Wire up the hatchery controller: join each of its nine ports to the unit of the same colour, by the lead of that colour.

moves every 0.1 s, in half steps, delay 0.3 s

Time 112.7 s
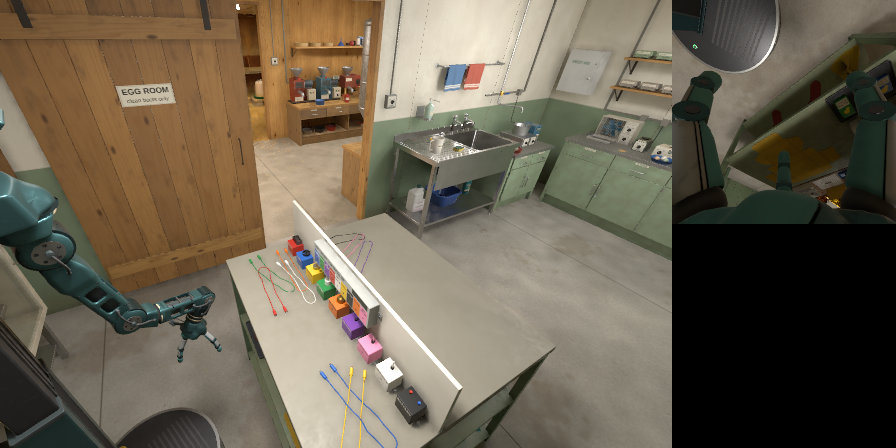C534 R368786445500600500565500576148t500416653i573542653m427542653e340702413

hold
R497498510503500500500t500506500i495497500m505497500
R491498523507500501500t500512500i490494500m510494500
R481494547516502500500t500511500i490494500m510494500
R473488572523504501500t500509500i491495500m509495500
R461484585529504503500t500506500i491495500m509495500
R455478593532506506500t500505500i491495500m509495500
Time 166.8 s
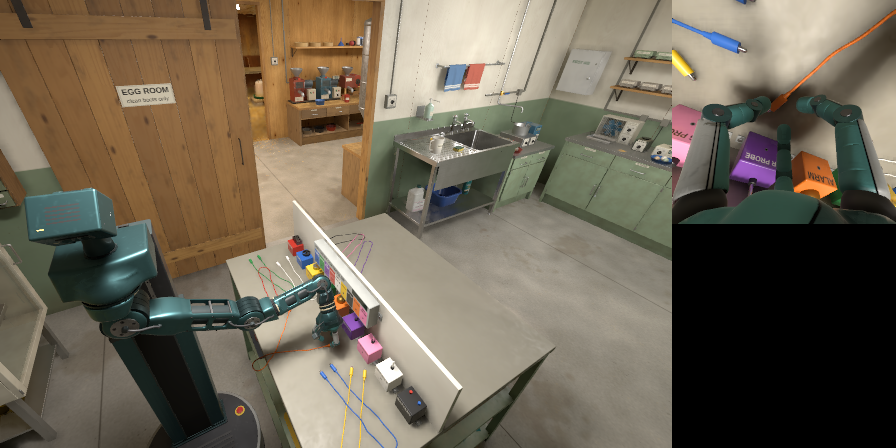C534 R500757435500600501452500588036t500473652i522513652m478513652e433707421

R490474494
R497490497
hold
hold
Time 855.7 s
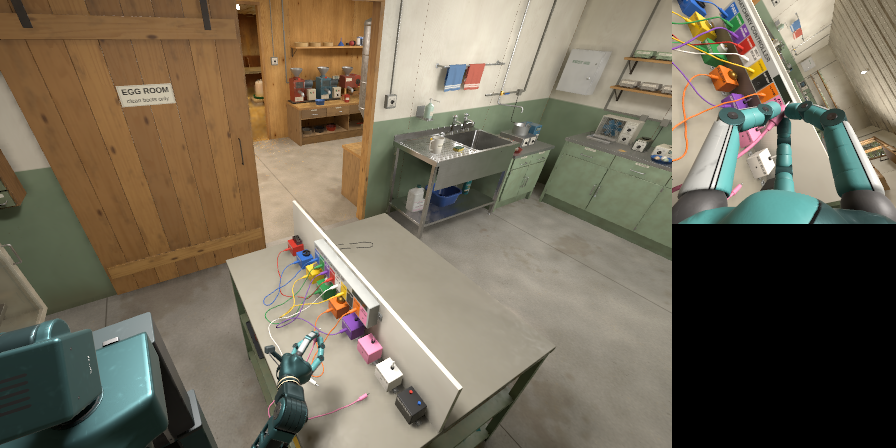C534 R491706397547503588578452460009t500486652i509505650m487507653e440744315

R546552520484522518500m505495497
R546552520483522517500m505495497
R547550519483522517500m505495497
R548552520483522517500m505495497
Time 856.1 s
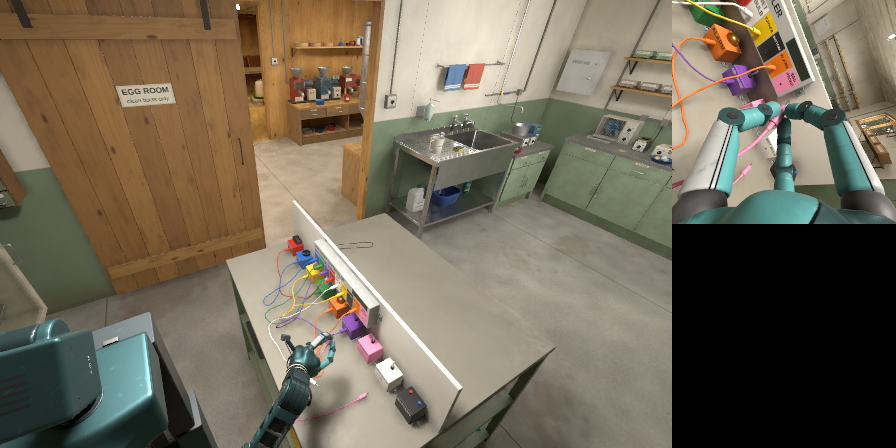C534 R502719404562523575575454453009t500486652i509505650m487507653e442742322

R548552520484522518500m505495497
R546552520486522517500m505495497
R546550520486522517500m505495497
R544548519484522515500m505495497
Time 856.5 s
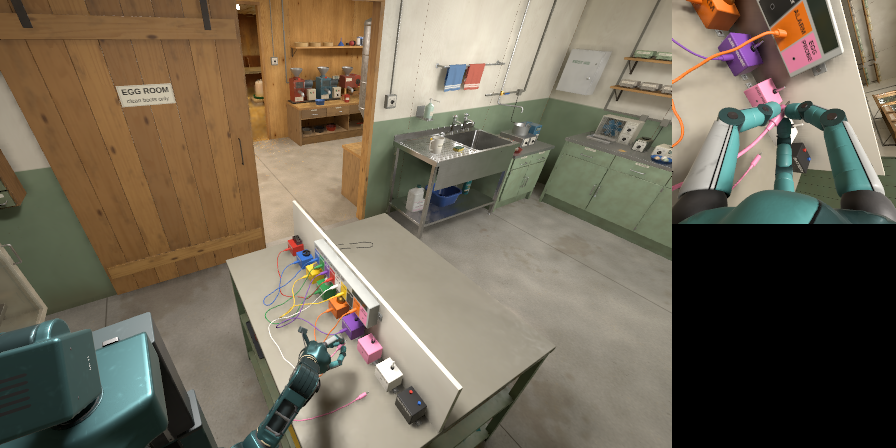C534 R512730408569540561572456447009t500486652i509505650m487507653e446738328

R537540516487518512500m505495497
R526530512491512511500m505495497
R515514505495506506500m504495497
R503502500499502502500t500504499i501500501m503496498
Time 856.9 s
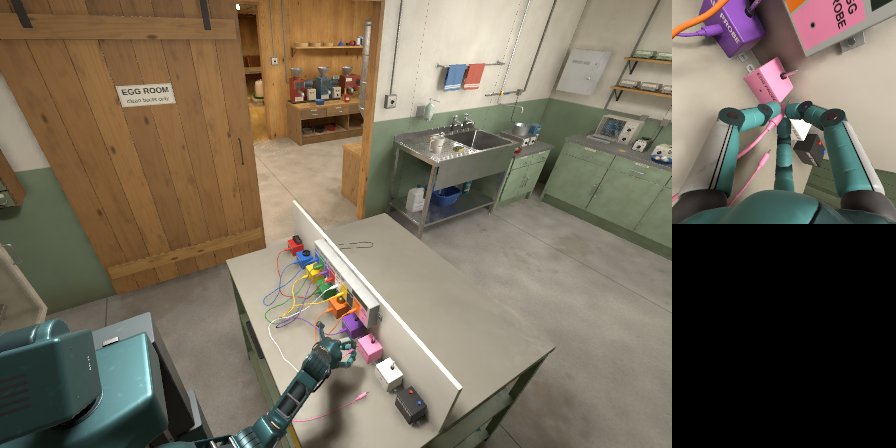C534 R522741411572554544568458440009t500486652i509505650m487507653e451732335

Rm503496498
Rm503496498
Rm503496498
Rm504496498
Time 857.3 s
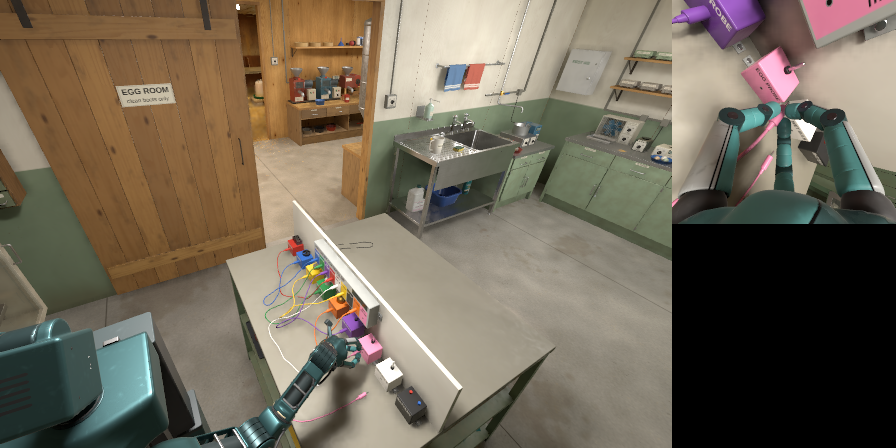C534 R525744412572558540567459438009t500486653i509505651m487507652e452730336

Rm504496498
Rm504496498
R504500501m504496498
R513504506m504496498
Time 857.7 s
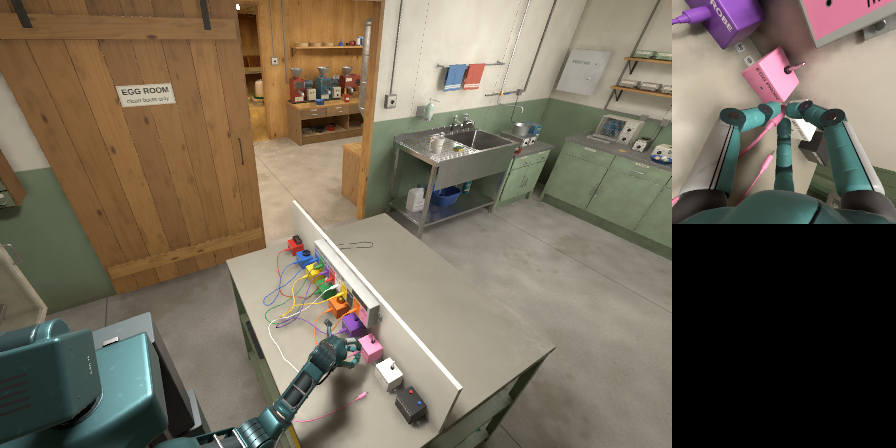C534 R524744412572557540567459438010t500486653i510506651m487507653e452730336

R524508512m504496498
R531512516m504496498
R535514517m504496498
R534512516m504496498
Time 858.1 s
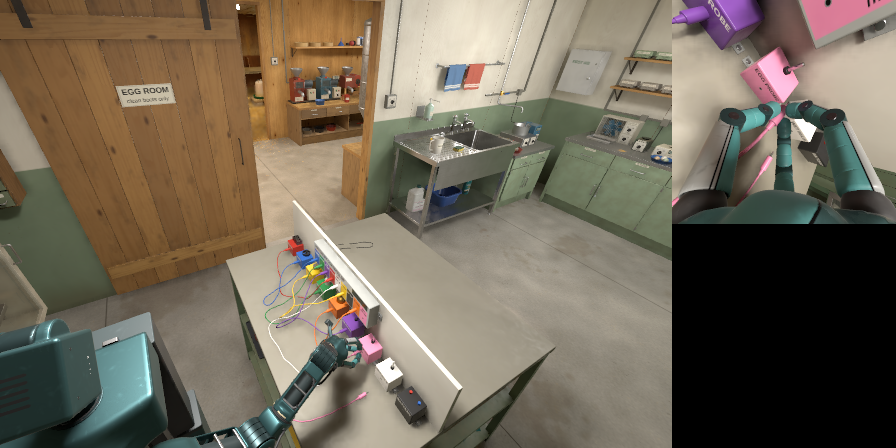C534 R526745413572557540567459438010t500486653i510506651m487508653e453729337

R526512512m504496498
R515512507m504496498
R507510504m504496498
R503508503m504496498
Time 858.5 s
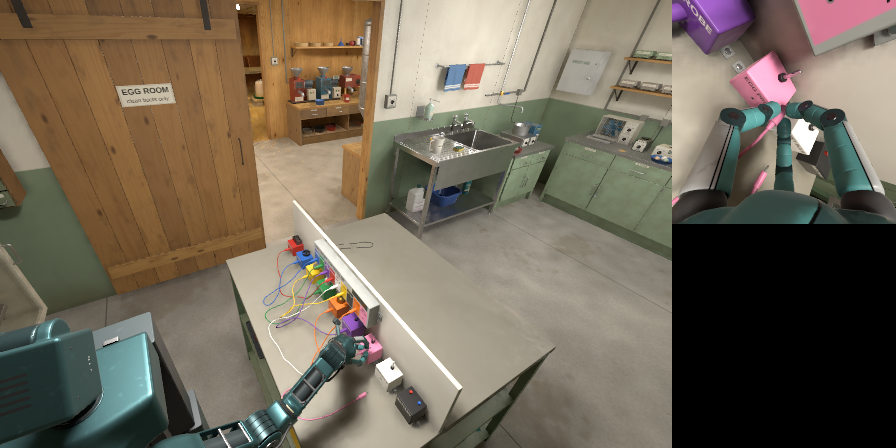C534 R533748417572558540567459438010t500486653i510506651m487508653e458724340

R500508500m504496498
R498510499m504496498
R498508499m504496497
R500506500m504496497
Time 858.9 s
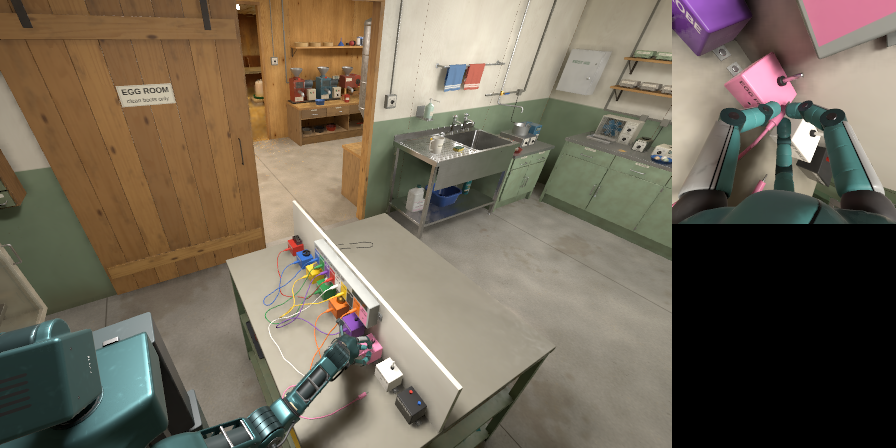C534 R535750418572557540567459438010t500486653i510506651m487508653e458723340

Rm504496498
R500504500m504496498
R498506499t500502499m502497499
R497508497t500501500m501500500
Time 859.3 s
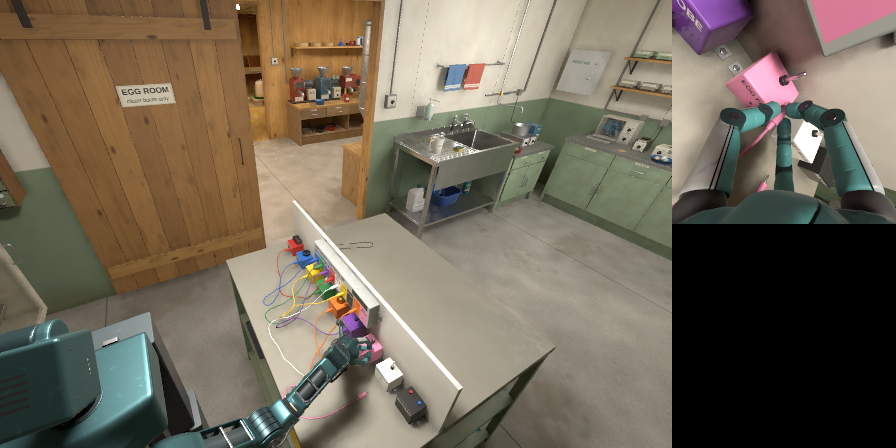C534 R535751418572557540567459438010t500487653i510506651m487507652e458724340

R493512496t500499500i501500500m499500500
R491514495t500498500i502501500m498501500
R491516495t500497500i503502500m498501500
R493516496t500497500m497502500
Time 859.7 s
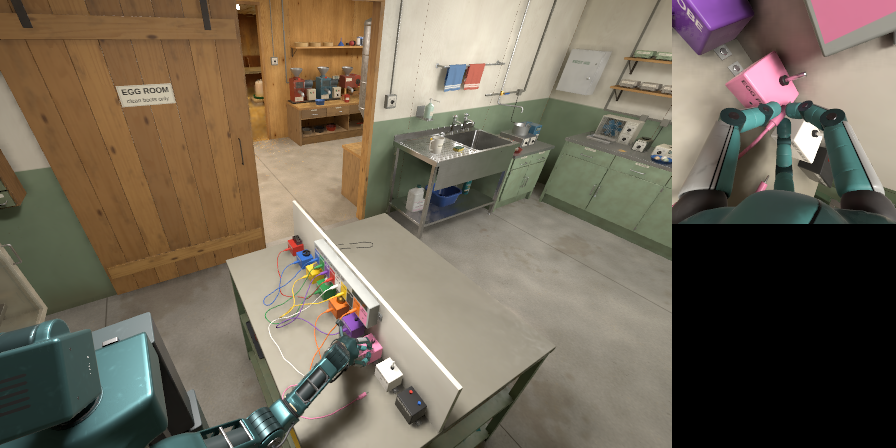C534 R535751418572557540567459438010t500487653i510506651m487508653e458724340

Rt500497500
R500504500t500499500m499500500
Rm501500500
Ri498499499
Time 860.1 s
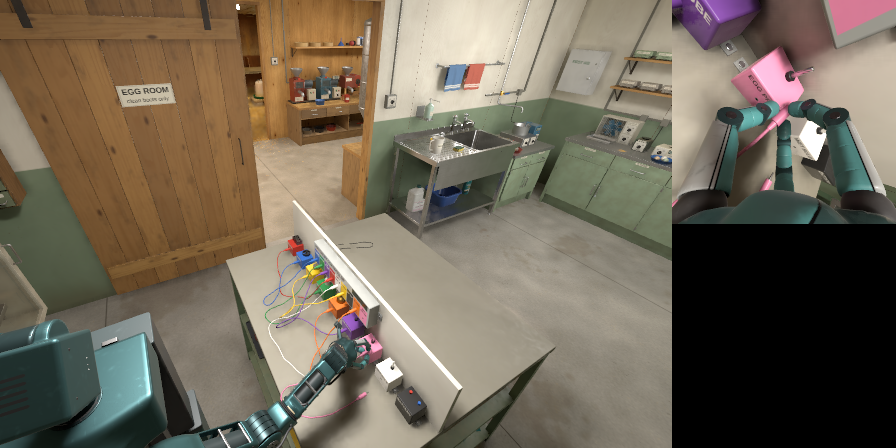C534 R533753417572557540567459438017t500483653i514508652m484509653e457726339

hold
Ri497498499
hold
hold
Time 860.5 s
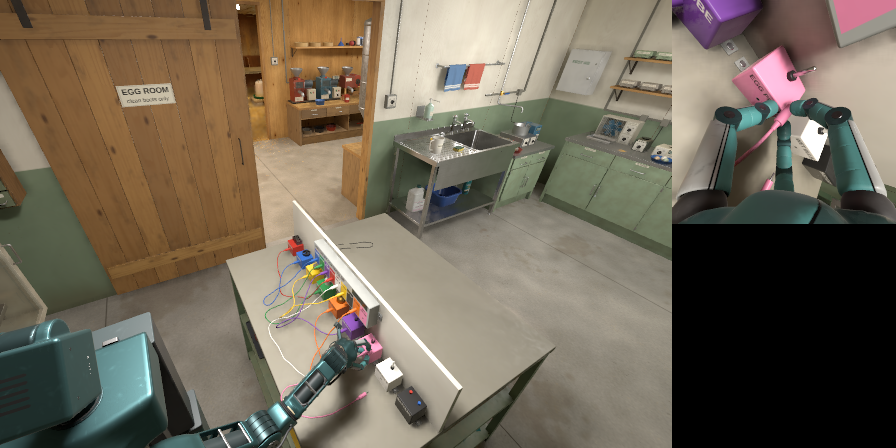C534 R533753417572557540567459438018t500483653i515508652m484509652e457726339

Ri496498498
Rt500505500i501500500m504498500
R500500500
R500498500t500505500i501501501m504497500
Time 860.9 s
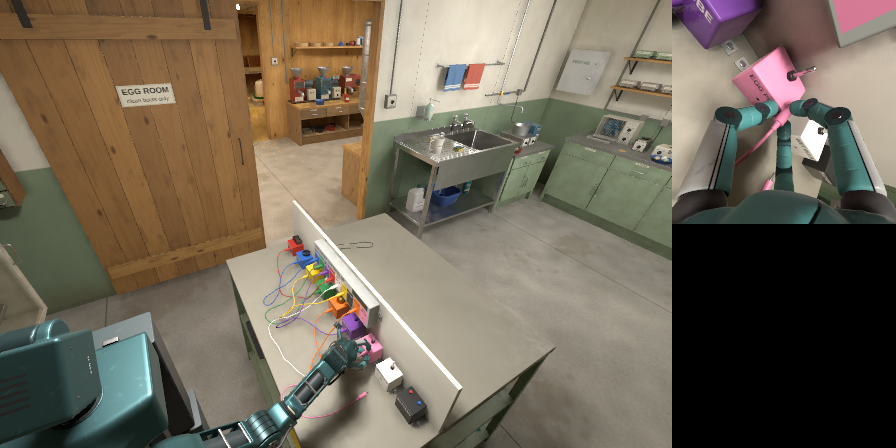C534 R533753417572557540567459438018t500483653i514508652m485509652e457726339

Rt500503500m501500500
Rt500505497i494496497m507496496
R500496500t500509495i488493494m512493493
R498494499i491495495m511494494
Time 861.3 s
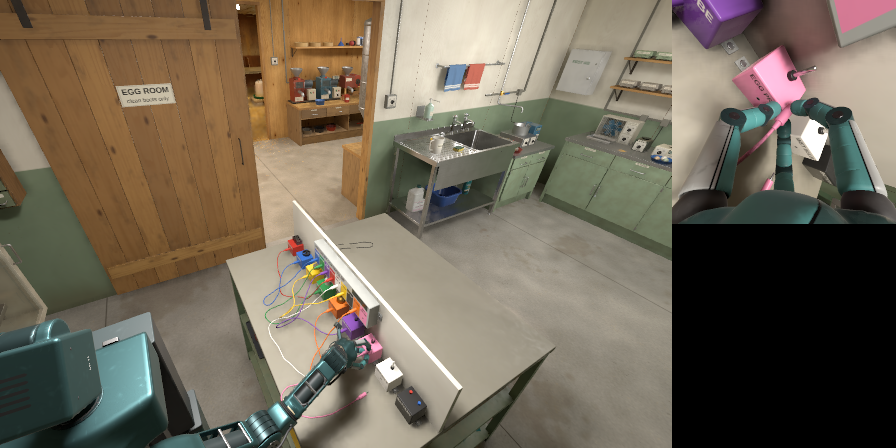C534 R533753417571558540567459438014t500487653i516509652m487507653e457726339

R494492498t500508496i491495496m512493493
R487490494t500510495i489494494m514492491
R478486489
R469486484
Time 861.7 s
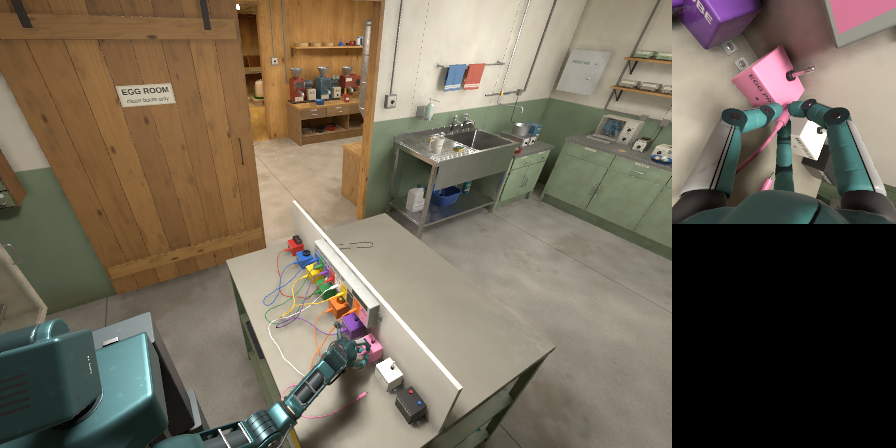C534 R533752416572557540567459438010t500489652i513507651m488507652e456726338

R460494479m513492492
R464498480
R479500487500502500500
hold
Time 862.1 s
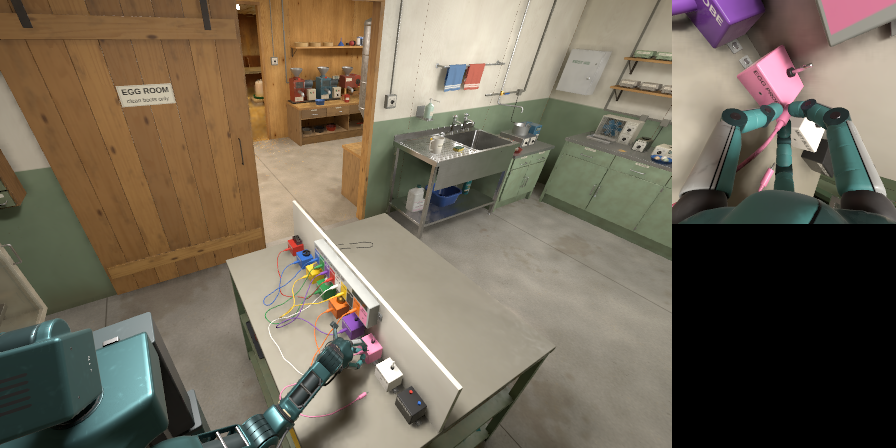C534 R528750414571557540567459438009t500489652i513507651m489506651e452730336

hold
hold
hold
R495518506506500490500t500512493i487493492m516490490
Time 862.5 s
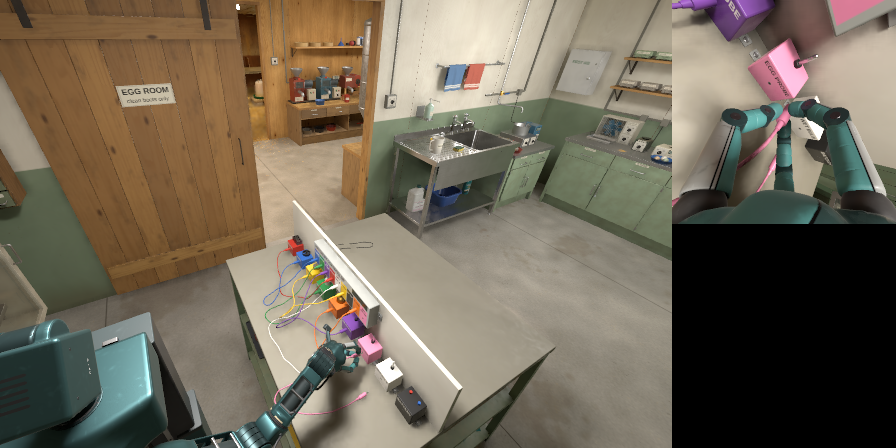C534 R524750412572557539567459438009t500489652i513507651m489506651e450732334

R488536514511500481500t500519488i478488485m525485482
R484548515512500476500t500523485i473485480m529482477
R486544517514500475500t500521487i475486482m527483479
R487544515512500476500t500522486i474485480m529482476
